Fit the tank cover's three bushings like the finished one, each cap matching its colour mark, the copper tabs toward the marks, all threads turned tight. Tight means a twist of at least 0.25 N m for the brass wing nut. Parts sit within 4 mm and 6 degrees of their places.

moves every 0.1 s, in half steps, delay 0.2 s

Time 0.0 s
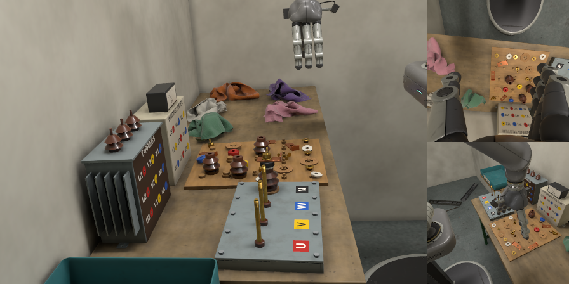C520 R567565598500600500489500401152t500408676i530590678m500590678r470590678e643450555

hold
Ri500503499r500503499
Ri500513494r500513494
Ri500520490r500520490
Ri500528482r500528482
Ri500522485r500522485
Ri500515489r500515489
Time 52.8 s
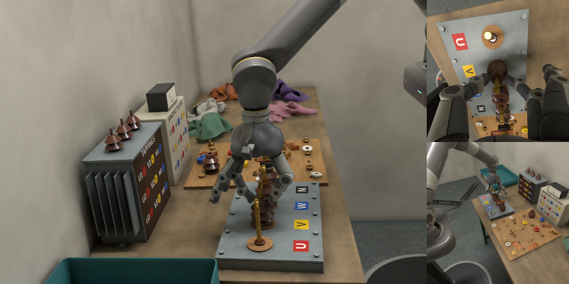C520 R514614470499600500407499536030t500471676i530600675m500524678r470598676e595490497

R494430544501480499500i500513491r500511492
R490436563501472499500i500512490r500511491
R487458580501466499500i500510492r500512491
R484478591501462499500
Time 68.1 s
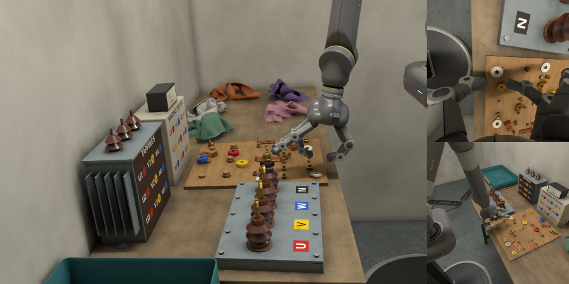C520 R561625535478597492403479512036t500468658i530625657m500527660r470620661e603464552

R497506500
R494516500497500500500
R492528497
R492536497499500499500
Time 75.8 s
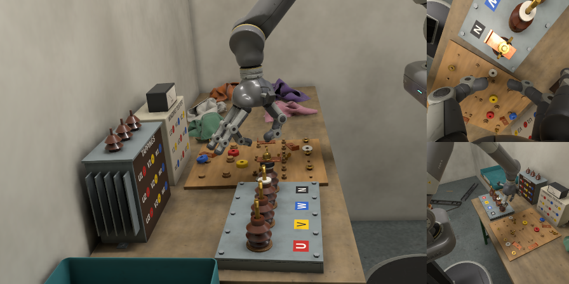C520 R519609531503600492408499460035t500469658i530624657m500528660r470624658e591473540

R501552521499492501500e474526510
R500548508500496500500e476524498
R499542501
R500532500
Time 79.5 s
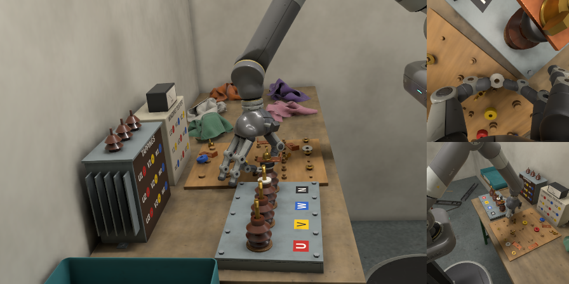C520 R519625535503599490412498452022t500474658i530605671m500520660r470605671e584480544

R496416452501514499500
R494424437501518499500
R493434425500522497500i500497501
R493450416500526497500
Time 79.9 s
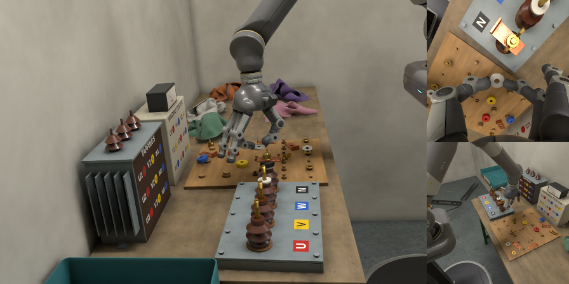C520 R519606527502599490408497460022t500474658i530597675m500520660r470597676e593471538

R492466409500528500500
R491484402500528500500
R491494399500530500500
R493500401500530500500
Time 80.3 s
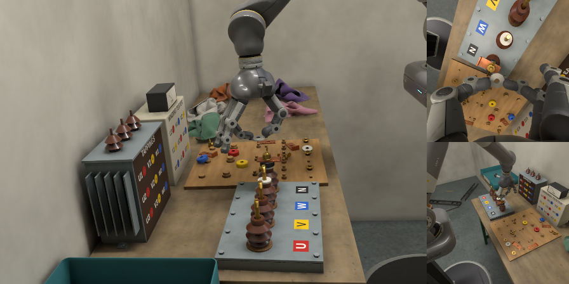C520 R517596508500599490402498480022t500474658i530594676m500520660r470597676e597471529

R491500402499530501500
R492502406497528500500e501524445
R492504412497526500500
R493512428500522500500
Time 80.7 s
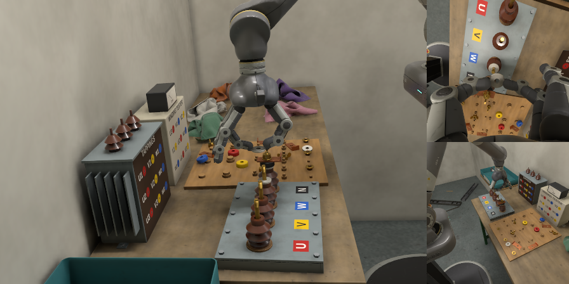C520 R515595486498599490400498503022t500474658i530594676m500520660r470597676e597475516

R495518447500516500500
R498522469499508501500
R499522487499504501500
R500516497
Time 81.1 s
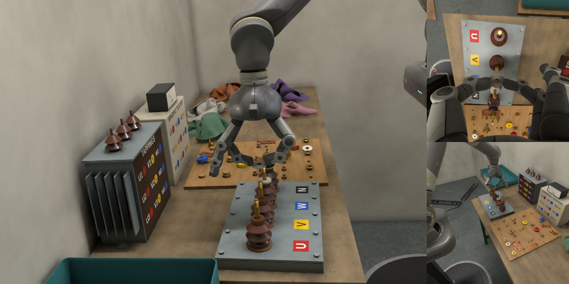C520 R514599471497599490402499518022t500474658i530594676m500520660r470597676e596480509

R500510500499500501500
hold
hold
hold
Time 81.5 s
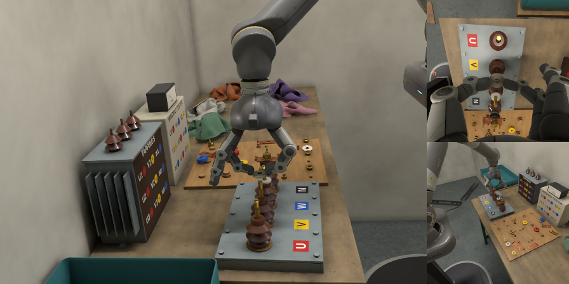C520 R514602470496599490402499519022t500474658i530594676m500520660r470597676e595481508

hold
R500502500
R500506500
R500510500
R500514500
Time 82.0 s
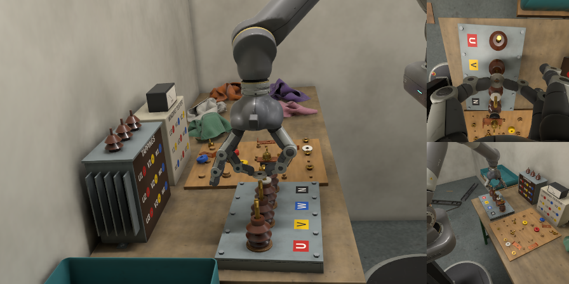C520 R514602470496599490402498519022t500474658i530594676m500520660r470597676e595481508

R499520501
R499526501
R500534500
R500542500
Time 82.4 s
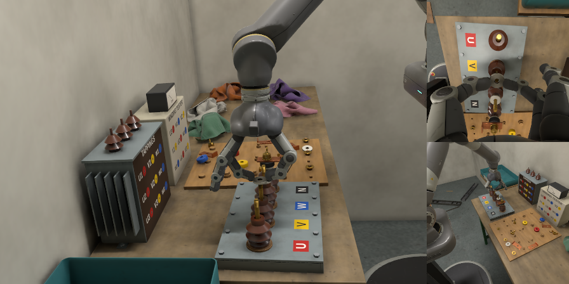C520 R514607470496599489402499519022t500474658i530594676m500520660r470597676e593483507

R500536500
R501526501
R501516501
R500508500
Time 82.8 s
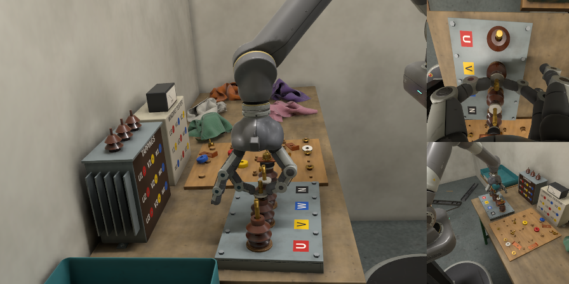C520 R514615470497599490402499519022t500474658i530594676m500520660r470597676e591487506

R500504500
hold
hold
R500500500t500504498m500494497
Rt500501499m500498499
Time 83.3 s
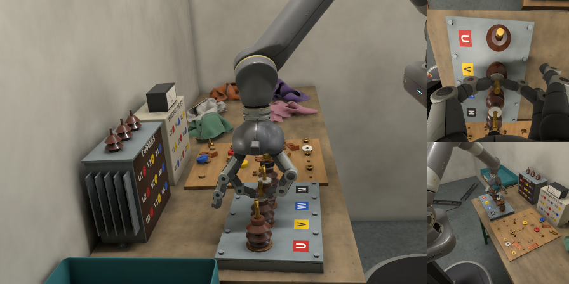C520 R514616470496599489402499519022t500474658i530594676m500520660r470597676e590488506

R500498500t500499500m500501500
R501494501t500498500m500502500
R504486510500506500500t500496500m500504500
R509472522501514499500i500511494m500505500r500510494
R518452540503526497500t500496500i500520489m500507500r500516490
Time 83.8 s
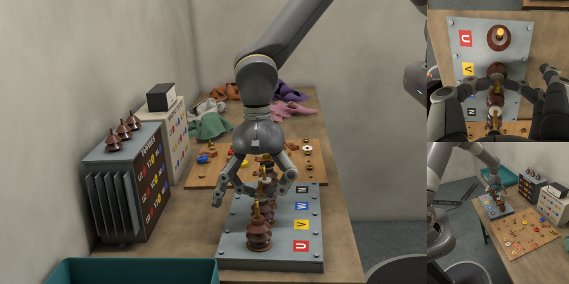C520 R515614471496599490402499521025t500473658i530594676m500522660r470597676e591486506

R526438558503536494500t500498500i500520489m500505500r500520487
R534444575505548493500i500515490r500516489
R539460586507556493500i500512491r500512491
R543480594509560495500i500509493r500508494
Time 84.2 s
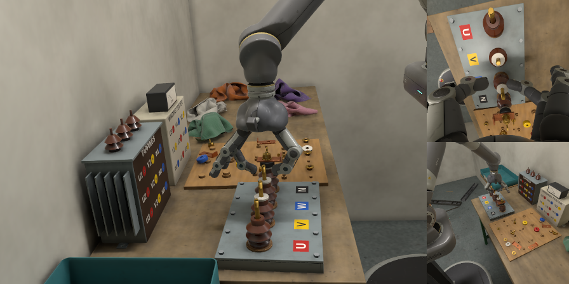C520 R520603483497600493412500547035t500470658i530615665m500528660r470616664e599476510

R543494597509562495500r500505496
R543500597507562496500i500503498
R543500597509562498500r500501499
R546500597510562499500
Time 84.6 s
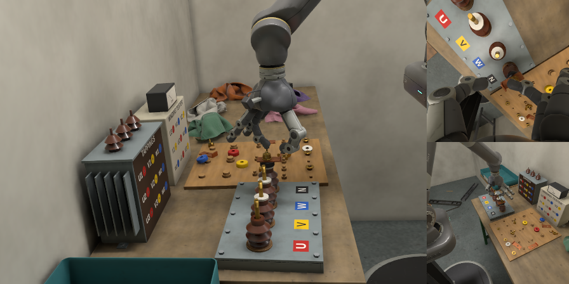C520 R529600505498600499443499582035t500469658i530624658m500528660r470624658e607469513

R543500597510562499500i500501499
R543502597508562500500e520490495
R543502597510562502500e519492494
R544506595511562503500
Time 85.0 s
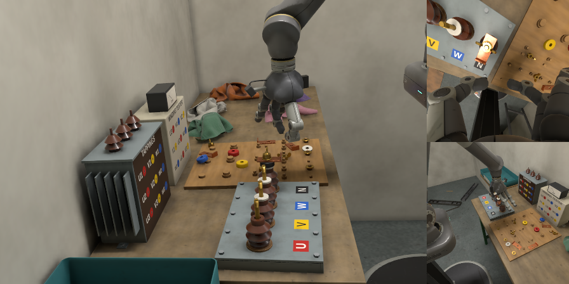C520 R539600526499600506488494599035t500469658i530623658m500528660r470625657e613465514

R543510597511562503500i500502498
R541520595510560505500
R542530592511558506500
R540540591511558506500
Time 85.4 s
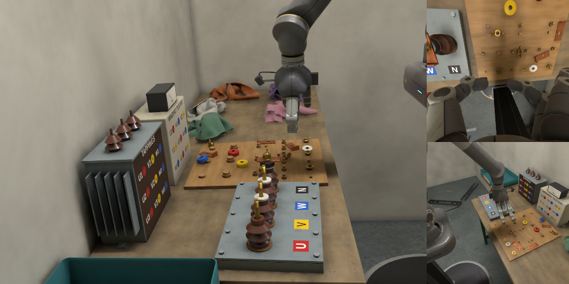C520 R548603548500599513536488593035t500469658i530623659m500528660r470625657e614465514

R539546586510556507500
R538550585510552507500
R535550579509550510500
R530550565508540509500
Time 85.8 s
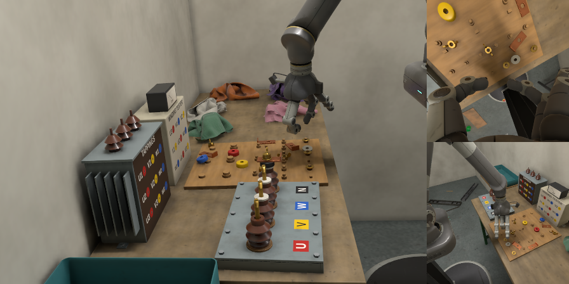C520 R557613568502598519572485568035t500469658i530623659m500528660r470625657e605470513

R522546548507530505500
R513536529504518504500
R505526512503506503500
R503514503
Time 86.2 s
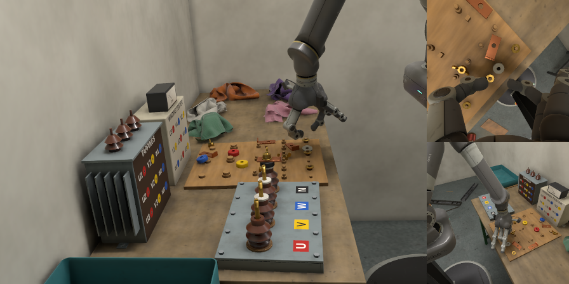C520 R562623579502597523587487547035t500469658i530623659m500528660r470625657e596477515

R500506500500500500500
hold
R500500500
hold
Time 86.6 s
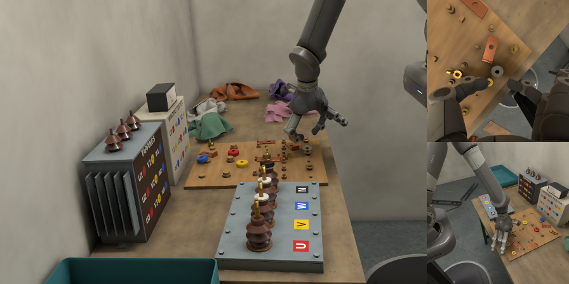C520 R562625580502597523588487546035t500469658i530623659m500528660r470625657e594478516

hold
R500510503500500503500
R501522507501500504500
R504530510
R502534509
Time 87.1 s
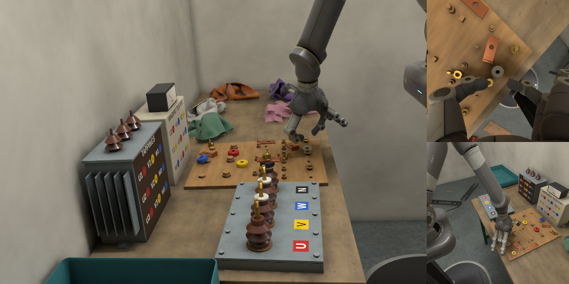C520 R562627580501597523588488546035t500469658i530623659m500528660r470625657e592478518

R501532507
R501526507
R500518506
R500512503t500504500i500502498m500495500
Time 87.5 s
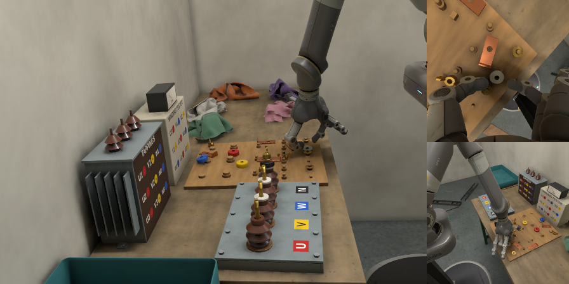C520 R563634582501597524588488546035t500469658i530623659m500528660r470625657e587482523

R499506501t500505500
R500502500t500505500m500495500
Rt500504500m500494500
Rm500495500
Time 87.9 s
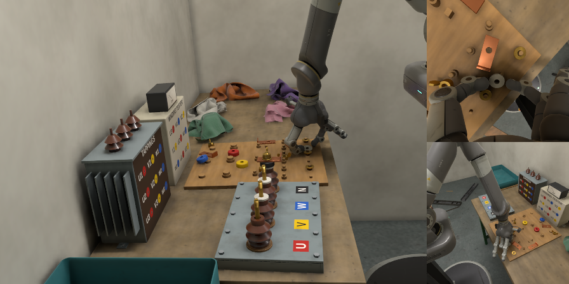C520 R563636582500597524588488546028t500473658i530622659m500524660r470625657e586483525

Rt500499500m500498500
Rt500500499i500502498m500497498r500499501
Rt500502498i500499501m500494497r500495504
Rt500502498i500497503m500495497r500493506
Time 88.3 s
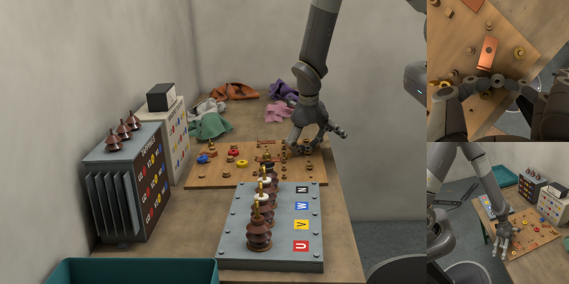C520 R563636582500597524588488546024t500474659i530622659m500522661r470625657e586482525

Rt500504498i500495504m500494497r500493506
Rt500505498i500494505m500493497r500492506
R500498500i500493505m500492497r500492506
R500488500t500506498i500493505r500492506
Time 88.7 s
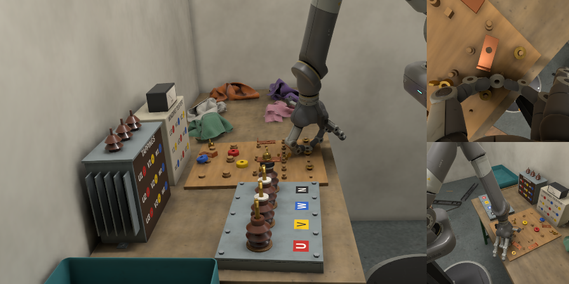C520 R563636582500597524588488546024t500473658i530618663m500521660r470618663e586482525

R499474499i500494504r500492505
R495450488499498501500i500493504r500492505
R491428476i500493504m500491496r500494504
R486418458499498499500i500493504r500493504
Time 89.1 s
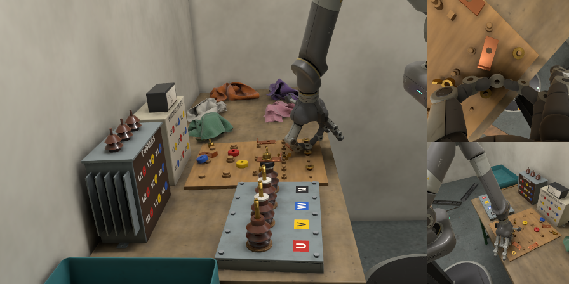C520 R563632582500597523588489546024t500474658i530610669m500521661r470608670e590479521

R478416444i500493504
R472420434497498497500i500494503r500497501
R472426428496498498500i500495502r500498501
R469430425496498498500i500496501r500497501
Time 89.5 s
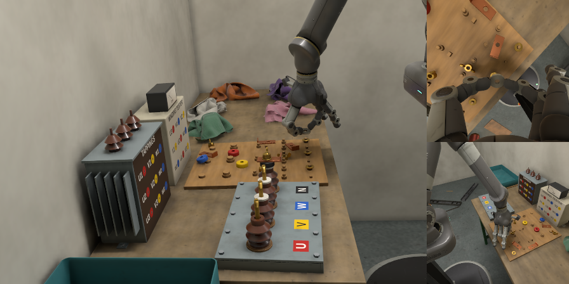C520 R559614572500598522587489548024t500474658i530602673m500521661r470601674e607472508

R466438419497496497500i500496501r500496502
R464450414497496497500
R461466408494496497500i500498501r500497501
R460482404494496497500
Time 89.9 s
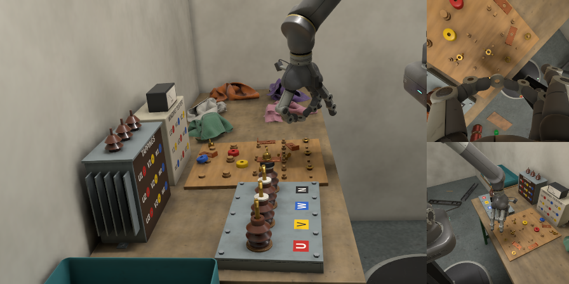C520 R552599554500598519586490550024t500474658i530596675m500521661r470597675e619470501

R460496401494496497500
R460500401493496498500
R461500402
R460500404494496500500
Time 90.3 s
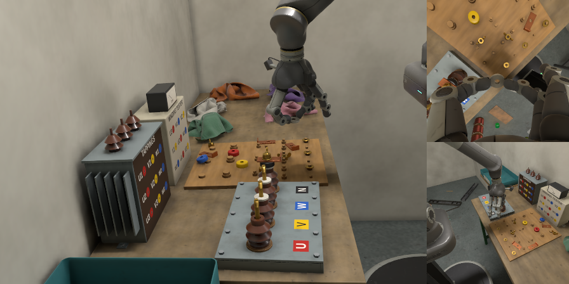C520 R543596533502599516584490553024t500474658i530594676m500521661r470595676e620474494

R460502401493496498500
R461500402493496498500
R460500404494496500500
R461500402494496500500
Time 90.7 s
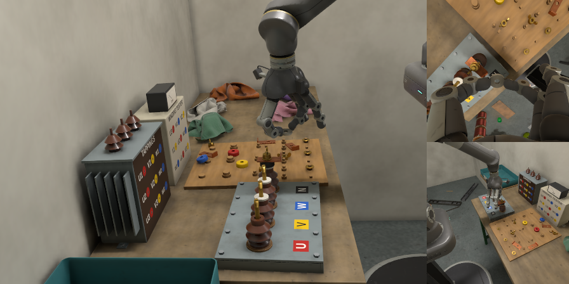C520 R535596510503599512583491555024t500474658i530594676m500521661r470595676e618480488

R459500402493496498500
R460500404493496498500
R461500405493496501500
R460500404493496501500
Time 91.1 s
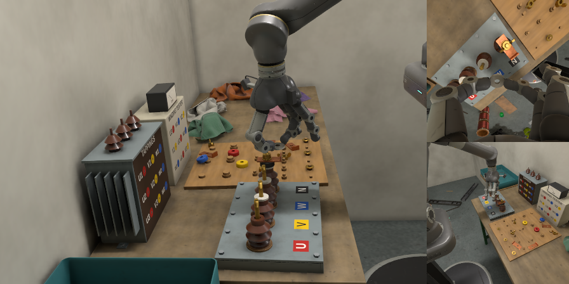C520 R526596488504600509581492558024t500474658i530594676m500521661r470595676e613488483

R460500404493496498500
R460502406494496500500
R461504411493496501500
R469508425
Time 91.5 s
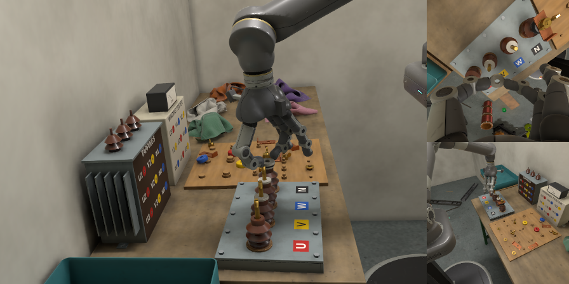C520 R517596466505600505579493561024t500474658i530594676m500521661r470595676e606499480

R477516445494498500500
R484522465
R491524484
R497518494
